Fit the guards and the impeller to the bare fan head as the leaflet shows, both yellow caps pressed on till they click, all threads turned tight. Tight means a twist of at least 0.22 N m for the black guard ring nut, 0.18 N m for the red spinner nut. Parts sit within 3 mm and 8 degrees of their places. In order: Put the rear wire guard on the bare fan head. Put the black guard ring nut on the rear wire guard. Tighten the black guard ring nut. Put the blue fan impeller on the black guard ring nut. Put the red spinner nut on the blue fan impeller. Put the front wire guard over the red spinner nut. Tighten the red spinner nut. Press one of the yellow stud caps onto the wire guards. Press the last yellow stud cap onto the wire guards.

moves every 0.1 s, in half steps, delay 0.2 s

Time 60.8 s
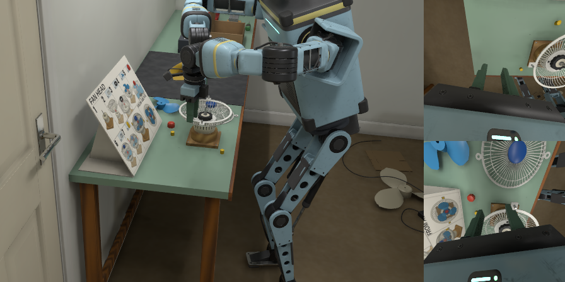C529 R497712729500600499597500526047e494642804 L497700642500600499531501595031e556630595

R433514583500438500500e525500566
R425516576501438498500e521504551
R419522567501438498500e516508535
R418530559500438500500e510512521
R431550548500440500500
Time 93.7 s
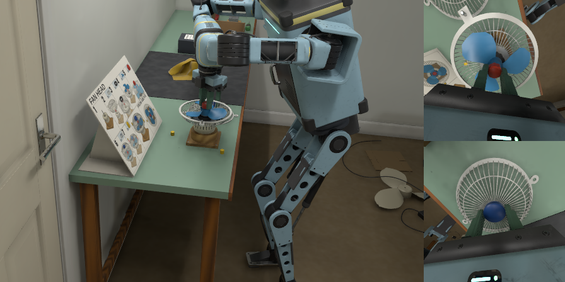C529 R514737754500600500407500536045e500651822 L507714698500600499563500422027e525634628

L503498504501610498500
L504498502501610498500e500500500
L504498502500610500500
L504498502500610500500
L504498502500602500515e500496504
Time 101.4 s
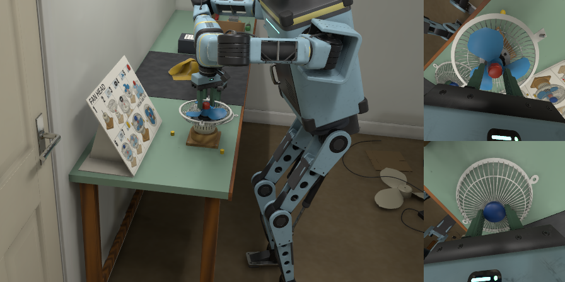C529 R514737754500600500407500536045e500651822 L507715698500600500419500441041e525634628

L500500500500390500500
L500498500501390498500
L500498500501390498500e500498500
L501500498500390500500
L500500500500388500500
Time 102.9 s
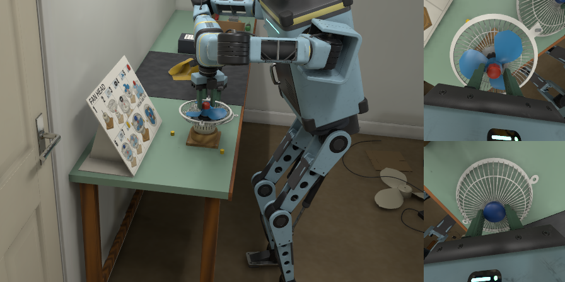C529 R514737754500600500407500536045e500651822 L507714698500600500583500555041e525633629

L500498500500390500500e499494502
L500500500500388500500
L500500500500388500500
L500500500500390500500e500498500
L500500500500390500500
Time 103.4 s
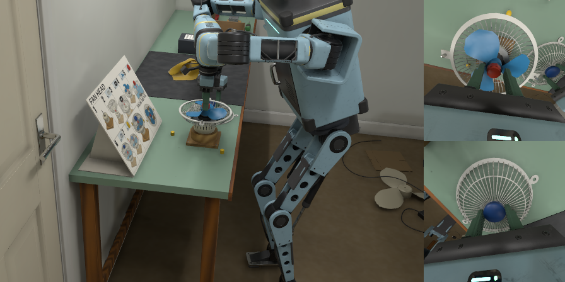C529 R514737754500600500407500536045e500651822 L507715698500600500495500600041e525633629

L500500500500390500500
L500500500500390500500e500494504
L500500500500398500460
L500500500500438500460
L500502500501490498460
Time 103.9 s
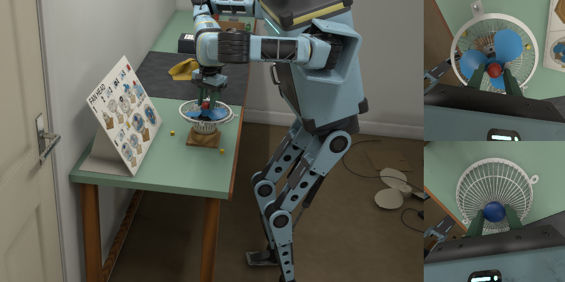C529 R514737754500600500407500536045e500651822 L507714698500600500412500547041e525632629

L500500500500546500500
L500500500500588500500
L500500500500604500500e500500500
L500500500500606500500
L500500500500606500500
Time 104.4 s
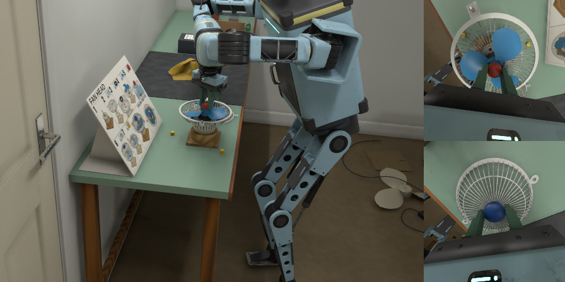C529 R514737754500600500407500536045e500651822 L508715698500600500427500569027e525633629

L497500501500606500500e500500500
L497500501500606500500
L499500502500606500500
L499500502500606500500e499498502
L498500504500608500500
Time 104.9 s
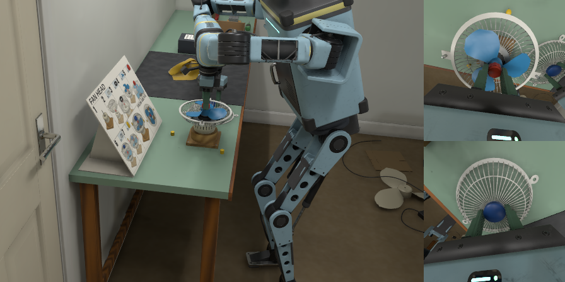C529 R514737754500600500407500536045e500651822 L508715698500600500517500598027e526633629

L498500504500608500500
L498500504502606501500
L500500504502606501500e499498502
L500500504500608500500
L500500504500608500500
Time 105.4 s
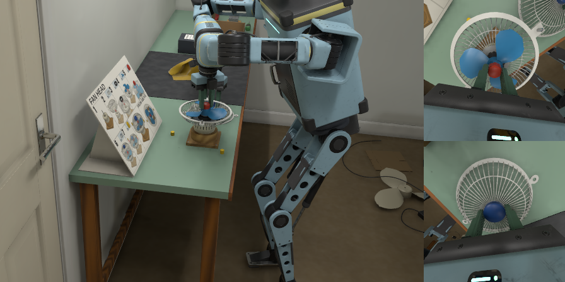C529 R514737754500600500407500536045e500651822 L508715698500600499592500539027e526634628

L502500505500606500500
L502500505501606498500e499498502
L502500505501606498500
L502500505501606498500
L504500505501608498500
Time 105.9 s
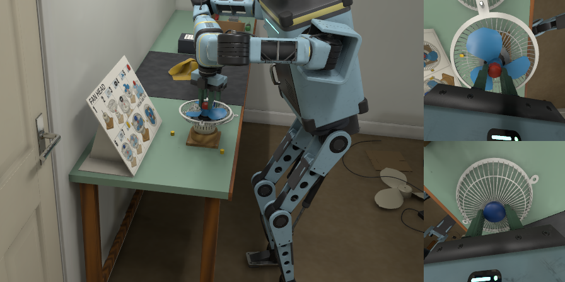C529 R514737754500600500407500536045e500651822 L507715698500600499583500444027e525633628

L504500505501608498500e499498502
L504500505501602498500
L504500505501584498500
L505500503500566500500
L504500502500556500500
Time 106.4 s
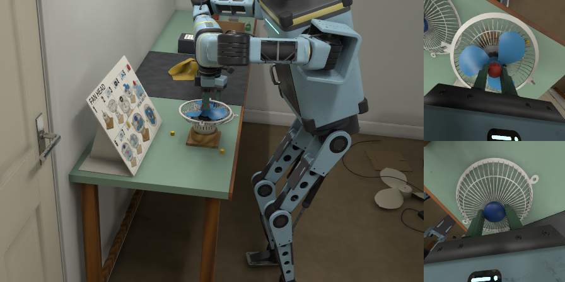C529 R514737754500600500407500536045e500651822 L507715698499600500501500400027e525634628

L504500502501550498500
L504500502501532498500
hold
hold
L504500502500514500500e500492504
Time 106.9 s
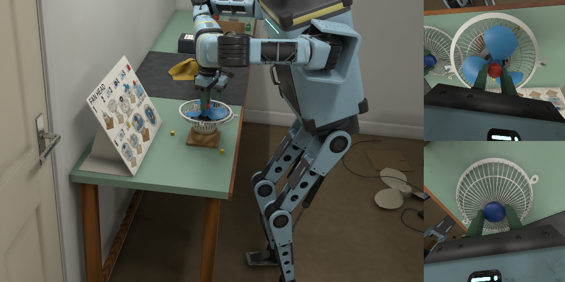C529 R514737754500600500407500536045e500651822 L507715698500600500461500408027e525634628

L504500502498526499500
L504500502498520499500
hold
hold
L504500500500502500515
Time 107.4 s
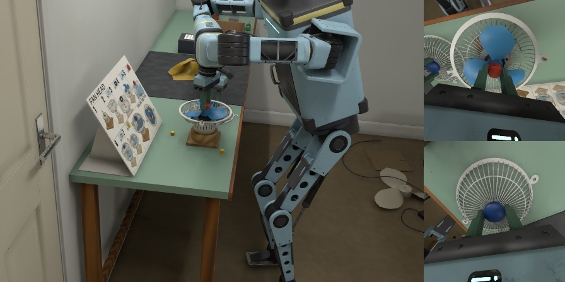C529 R514737754500600500407500536045e500651822 L507715698500600500451499413027e525633629

hold
hold
hold
R500498500
R500486500500502500500
R500468500500508500500 L500498500
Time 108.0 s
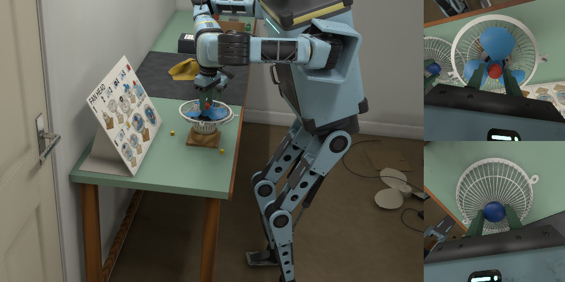C529 R514737754500600500407500536045e500651822 L508715698500600500450500413042e525633628

R498438499500522500500 L500484500
R498414499500536500500 L499470497500496500500
R500404500500544500500 L492458480500474500500
R500404500500546500500e509446513 L484456461501450498500
R498408499500544500500 L476462441500432500500
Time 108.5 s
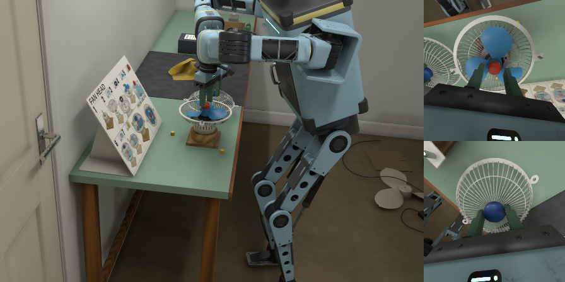C529 R514722754500600500416500554045e501645825 L507710698500600500453499412042e526632628

R500412496500542500500 L472474427500424500500e535484448
R499408488501544498500 L468480421500424500500e538482452
R497404476501548498500 L468484421500424500500
R492416449500550500500 L467486420500422500500
R492442424500550500500e476456427 L469492419499422497500
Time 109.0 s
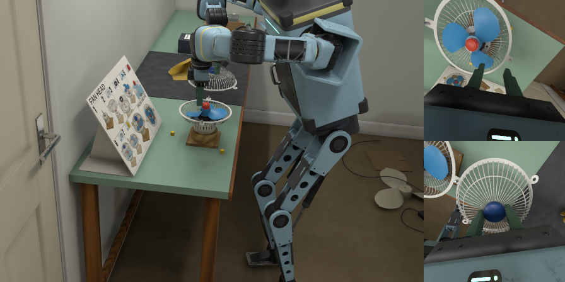C529 R514697752500600500445500584045e504631828 L500702680500600500517500401042e534627616

R490472405500550500500e472464401 L467488418498422499500
R490498396500550500500 L467488418500422500500
R488514395499550502500 L467488418500422500500e529494474
R488524395497550501500 L468492421498424499500e523494480
R489528398497550501500 L468496426497426501500e520500483
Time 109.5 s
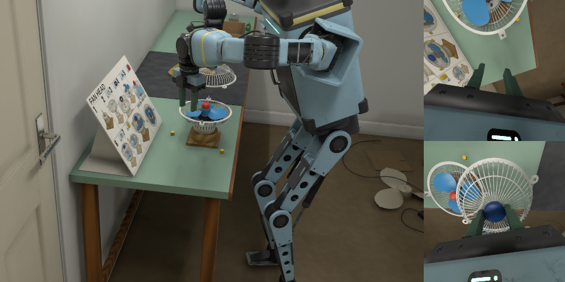C529 R511687730500600501490499599045e498620807 L492699658501600500579500439042e543626606

R488532400499550502500 L471504429499432502500e516502486
R491538408499546502500 L481512450500450500500e509506491
R492544422500542500500 L489516472500468500500
R494540454497528501500 L496510491499484502500
R497534485497512501500
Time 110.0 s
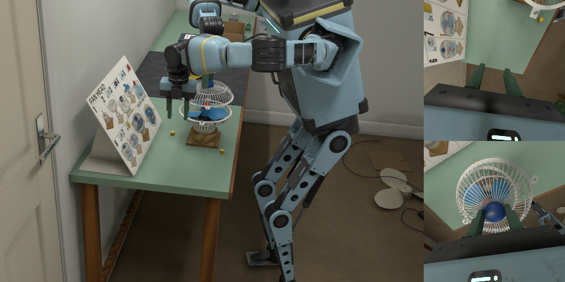C529 R509696703500600500535500594045e496623779 L485700641501600500600499494042e548626602

R497520501
hold
hold
hold
R500500500
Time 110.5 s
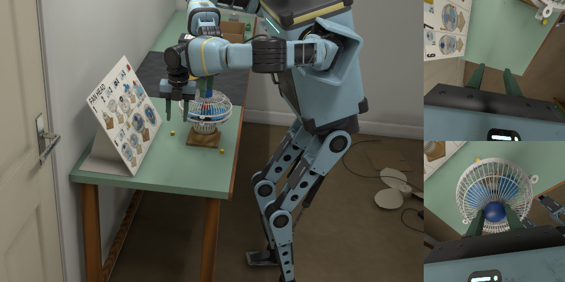C529 R508701699500600499543501590045e496627773 L485700640500600500600500498042e548627601

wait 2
R500502500
R500504500501502498500
R500508500
R500510500
R500510500
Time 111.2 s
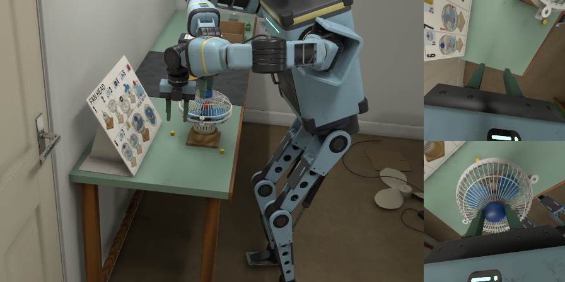C529 R508702699501600500544500590045e496628773 L485700640500600500600500498042e548627601

R502510501
R502510501
R500510500
R498510499
R500510500
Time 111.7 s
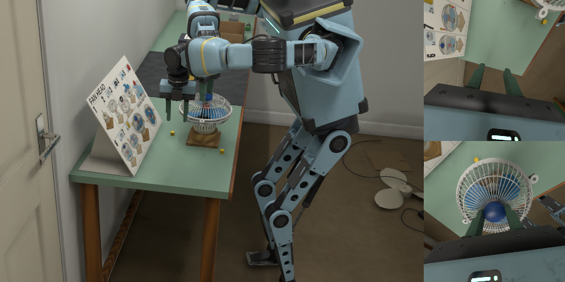C529 R508705699501600500544500590045e496629772 L485700640500600500600500498042e548627601

R500510500
hold
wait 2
R500500500
hold
hold
